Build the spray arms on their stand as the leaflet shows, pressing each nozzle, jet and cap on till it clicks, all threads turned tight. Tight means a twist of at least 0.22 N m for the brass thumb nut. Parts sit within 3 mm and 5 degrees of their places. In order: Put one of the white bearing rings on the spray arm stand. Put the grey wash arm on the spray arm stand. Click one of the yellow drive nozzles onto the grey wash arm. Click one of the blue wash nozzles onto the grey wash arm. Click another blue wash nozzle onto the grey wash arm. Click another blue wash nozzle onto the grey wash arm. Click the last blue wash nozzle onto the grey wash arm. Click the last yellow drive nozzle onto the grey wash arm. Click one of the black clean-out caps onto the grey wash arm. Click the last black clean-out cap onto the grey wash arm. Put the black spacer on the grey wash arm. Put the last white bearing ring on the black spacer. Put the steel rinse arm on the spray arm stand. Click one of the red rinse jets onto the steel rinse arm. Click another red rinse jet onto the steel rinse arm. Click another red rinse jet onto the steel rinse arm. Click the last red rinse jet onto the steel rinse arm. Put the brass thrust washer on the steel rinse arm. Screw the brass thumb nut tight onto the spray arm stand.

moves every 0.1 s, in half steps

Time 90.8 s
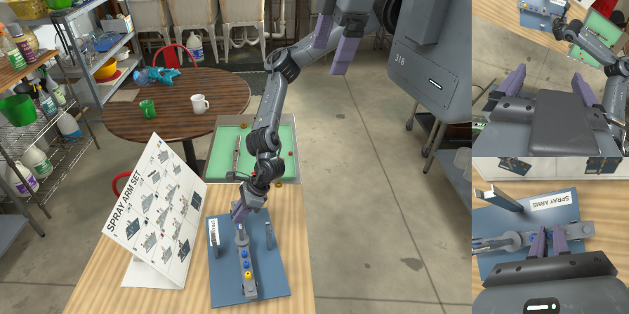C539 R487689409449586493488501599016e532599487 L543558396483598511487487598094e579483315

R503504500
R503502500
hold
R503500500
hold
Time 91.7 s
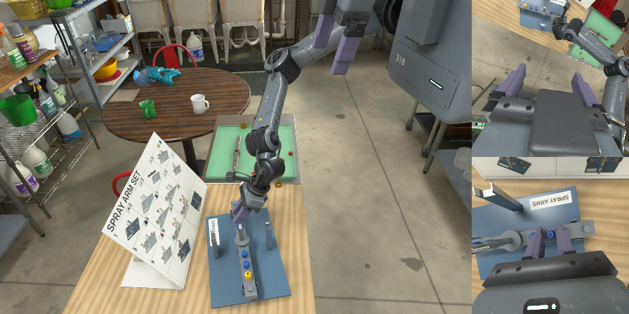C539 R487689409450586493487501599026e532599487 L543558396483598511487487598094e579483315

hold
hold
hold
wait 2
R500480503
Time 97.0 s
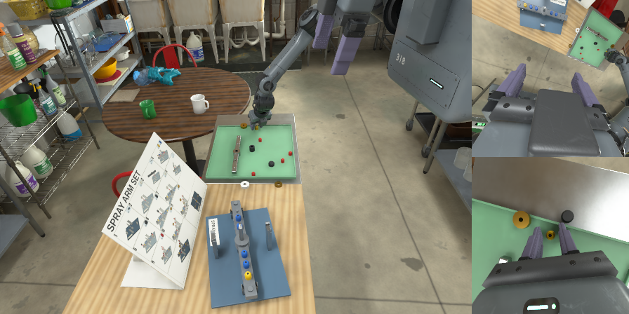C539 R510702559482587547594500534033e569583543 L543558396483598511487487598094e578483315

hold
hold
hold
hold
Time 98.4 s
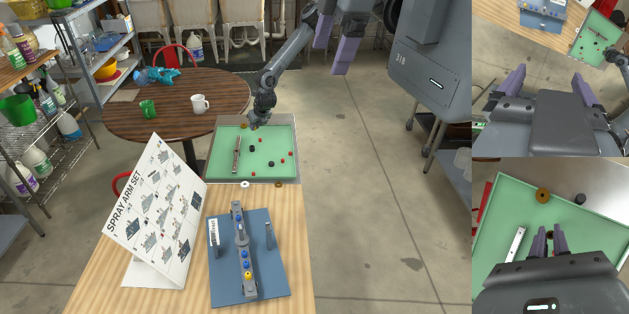C539 R507693544476587544588501547017e570579545 L543558396483598511487487598094e578483315

R478490390500470500500
R480490389500470500500e474514482
R480490389500470500500
R478490390500470500500
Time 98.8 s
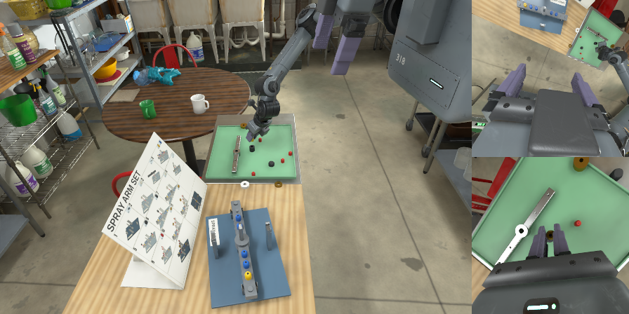C539 R503691519466586537575501566017e565582541 L543558396483598511487487598094e578483315

R479492392500470500500
R481490391500468500500
R480490389500468500500
R480490389500470500500
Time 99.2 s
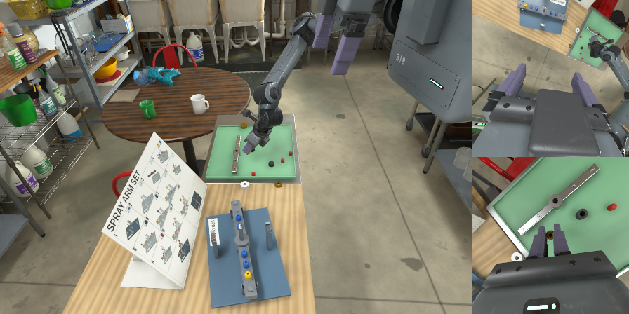C539 R498688492458586527555500584017e558588535 L543558396483598511487487598094e578483315

R480490389500470500500e460520458
R480488389498470501500e458516456
R481488391499470498500
R482490389499470498500
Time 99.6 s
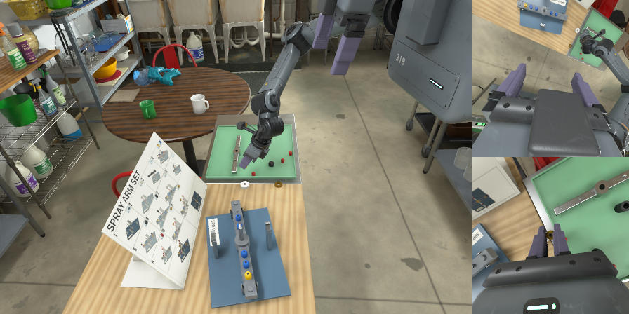C539 R494686468453587517534500594017e549592525 L543558396483598511487487598094e579483315

R481490388500470500500
R482490389500470500500
R482490389498470501500
R481488391498470501500
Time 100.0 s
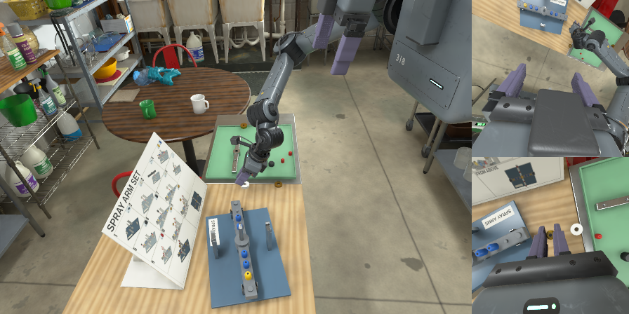C539 R490684443450587505512501599017e541596512 L543558396483598511487487598094e579483315

R482488392500470500500
R485490403500470500500
R489498420500472500500
R491514446500484500500
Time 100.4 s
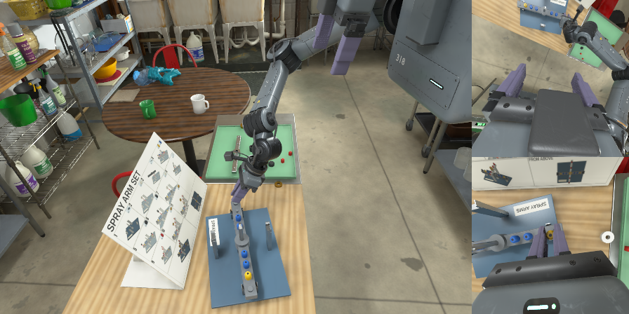C539 R486682422450587494490500599017e535597499 L543558396483598511487487598094e579483315

R494528466
R501522484
R502508496
hold
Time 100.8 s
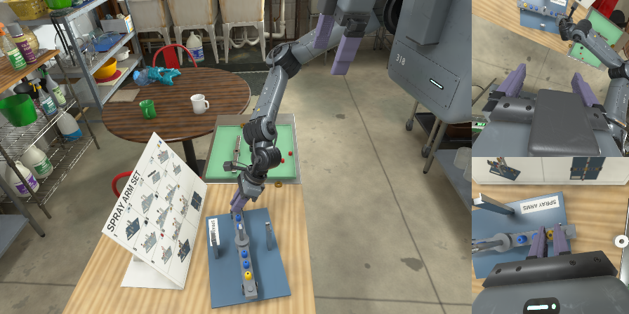C539 R486686417450587493488501599017e534598495 L543558396483598511487487598094e579483315

hold
R500504500
R501508502
R501510502
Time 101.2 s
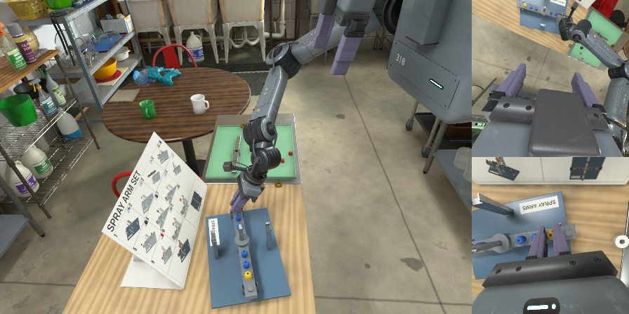C539 R486687417450587493488501599017e534598495 L543558396483598511487487598094e579483315

R501512502
R500512500
R503512500
R503512500
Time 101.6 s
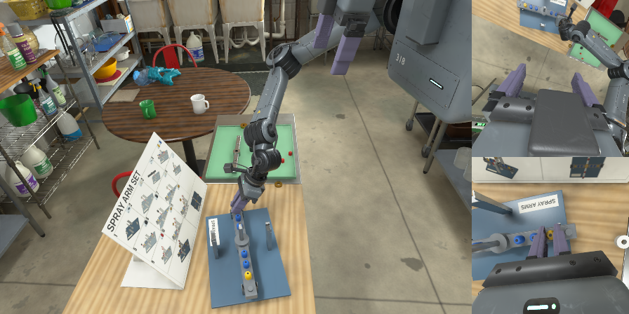C539 R486688418450586493488501599017e534599495 L543558396483598511487487598094e579483315

hold
hold
R504516502
R506522505
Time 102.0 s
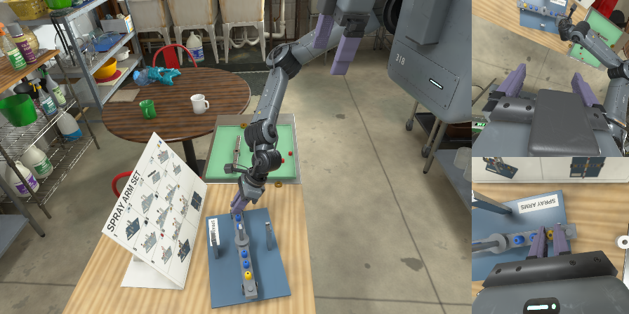C539 R486689418450586493488501599017e535599495 L543558396483598511487487598094e579483315

R509528505
R511528507
R512530509
R511526507
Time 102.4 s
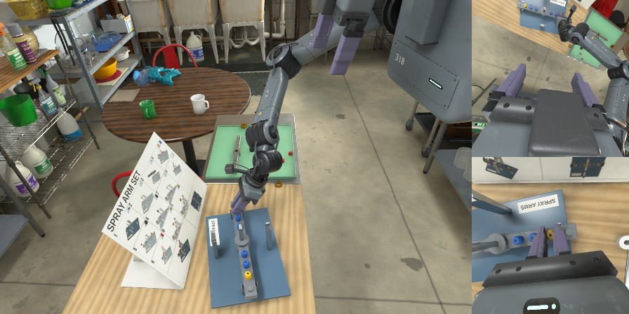C539 R486689418449585493488501599017e535599495 L543558396483598511487487598094e578483315

R508516504502498496500
R503504500
R503502500
R501500502
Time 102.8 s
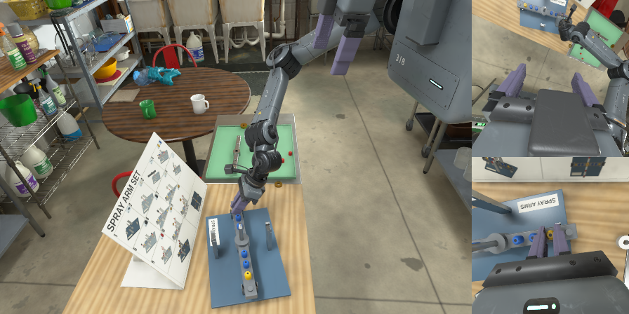C539 R486689418450586493487501599017e535599495 L543558396483598511487487598094e579483315

hold
hold
R501500502502500499510
R501500502502500499507
hold
